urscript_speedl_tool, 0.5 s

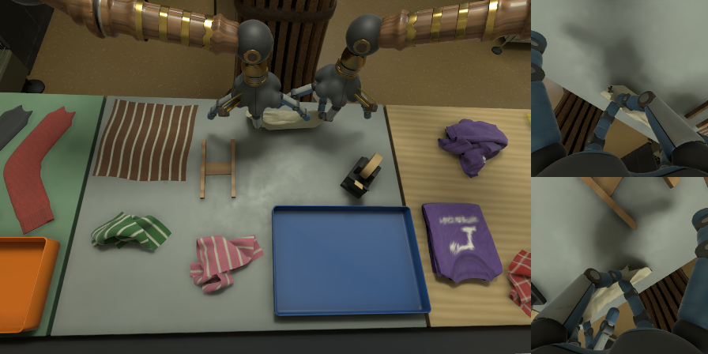R 30 714 473, 9 100 1, 3 -1 100, 0, tips 0 -7 177, 140 0 161, -1 11 179, -140 0 161. L 223 715 505, -8 100 -1, -3 -1 -100, 0, tips 0 7 177, 140 0 161, 0 -12 178, -140 0 161. Base. Camera 800, 6 93 37, 100 -7 0

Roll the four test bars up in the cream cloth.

speedl(in_tool([0.000, -0.004, -0.017, 0.00, 0.00, 0.00]), a=5) # right
rq_move(255) # right
set_thumb([0.000, 0.000, 0.000]) # right
set_index([0.000, 0.000, 0.000]) # right
set_middle([0.000, 0.000, 0.000]) # right
set_ring([0.000, 0.000, 0.000]) # right
speedl(in_tool([0.000, 0.003, -0.016, 0.00, 0.00, 0.00]), a=5) # left
rq_move(255) # left
set_thumb([0.000, 0.000, 0.000]) # left
set_index([0.000, 0.000, 0.000]) # left
set_middle([0.000, 0.000, 0.000]) # left
set_ring([0.000, 0.000, 0.000]) # left
set_base([0.000, 0.000, 0.000])
